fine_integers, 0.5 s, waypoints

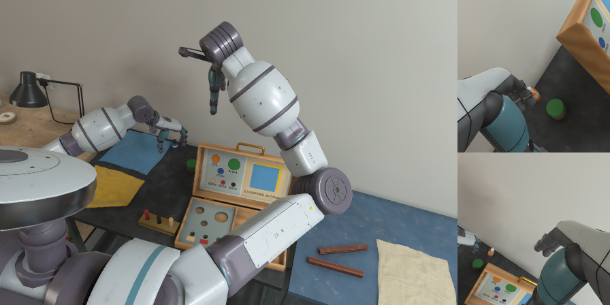R 674 -163 556, 0 0 -100, 100 0 0, 119, tips 21 -14 152, 30 130 154, 6 130 155. L 825 75 161, 0 0 -100, -77 63 0, 85, tips 21 -5 153, 30 -111 155, 6 -111 154. Base. Camera -163 -361 1096, 73 13 -67, 25 -97 8
67435,-16307,55643,-22210,-22194,-11,11900,2129,-1356,15191,2994,12957,15361,574,13025,15452,82541,7511,16086,13463,-28371,-17,8544,2112,-504,15330,2972,-11069,15468,600,-11106,15441,0,0,0

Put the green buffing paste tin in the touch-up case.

67444,-16323,55672,-22202,-22190,-24,11900,2125,-1353,15192,2996,12954,15362,572,13023,15453,86447,64,6737,12415,-28918,150,8573,2092,-488,15321,2972,-11090,15467,597,-11125,15443,3,3,3
